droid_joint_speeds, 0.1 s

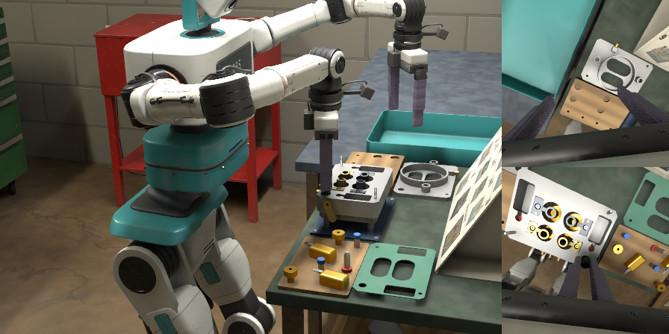R joints 107 37 -96 113 -76 88 -121, 392 -124 113, 0 0 -100, 30 -96 0, 18. L joints 108 48 -96 94 103 -97 81, 483 261 148, 0 0 -100, 59 -81 0, 128. Torso joints 356. Base. Camera 826 -1628 794, -34 86 -38, 93 36 -4

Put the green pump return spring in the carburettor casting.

[-0.01, 0.00, 0.00, 0.02, -0.01, -0.01, 0.02, 1.00, 0.00, 0.00, 0.00, 0.00, 0.00, 0.00, 0.00, 0.00, 0.000, 0.000, 0.000, 0.00]
